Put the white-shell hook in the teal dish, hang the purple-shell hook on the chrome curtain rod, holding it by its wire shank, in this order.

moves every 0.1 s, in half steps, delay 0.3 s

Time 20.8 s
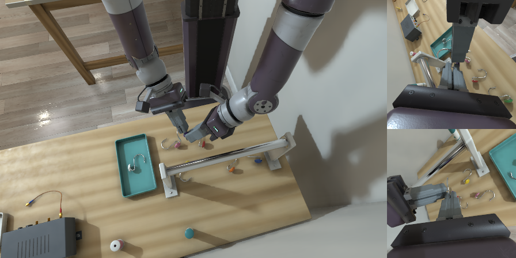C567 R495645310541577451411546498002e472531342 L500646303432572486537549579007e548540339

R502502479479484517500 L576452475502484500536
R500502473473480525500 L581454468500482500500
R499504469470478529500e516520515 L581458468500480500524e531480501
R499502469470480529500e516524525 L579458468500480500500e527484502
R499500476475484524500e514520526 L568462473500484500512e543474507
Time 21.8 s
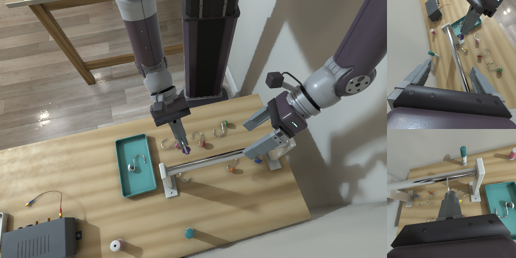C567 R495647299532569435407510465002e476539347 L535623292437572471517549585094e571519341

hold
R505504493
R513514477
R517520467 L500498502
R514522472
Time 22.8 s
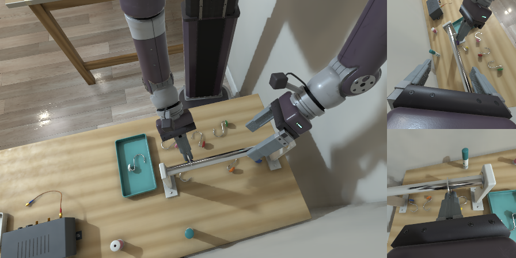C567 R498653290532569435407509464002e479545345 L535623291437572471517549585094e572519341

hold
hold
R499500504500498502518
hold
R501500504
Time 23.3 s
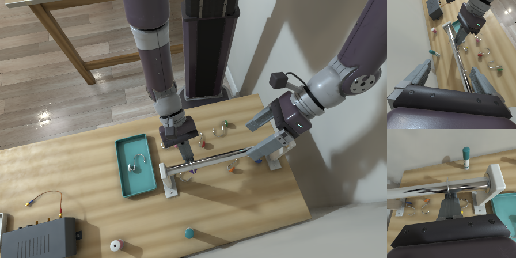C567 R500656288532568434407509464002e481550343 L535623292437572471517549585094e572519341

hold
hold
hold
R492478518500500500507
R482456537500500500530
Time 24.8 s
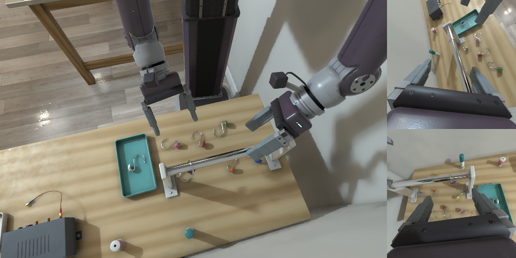C567 R490632307532569434407508464094e473525356 L535623292437572471517549585094e572519341

hold
hold
hold
hold
hold
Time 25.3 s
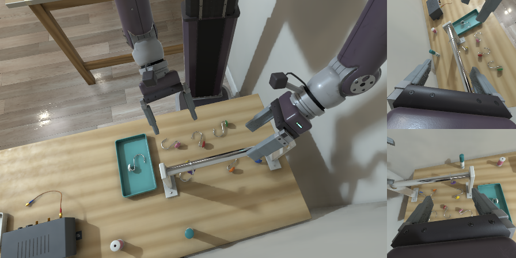C567 R490632307532569434407508464094e473524357 L535623291437572471517549585094e572519341

hold
hold
hold
hold
hold
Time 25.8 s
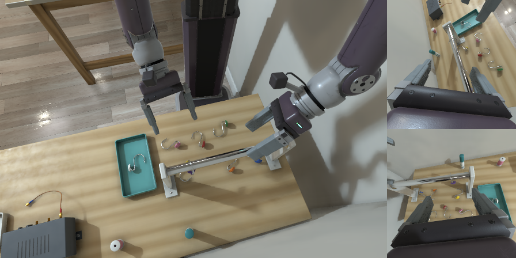C567 R490632307532569434407508464094e473524357 L535623291437572471517549585094e572519341

done
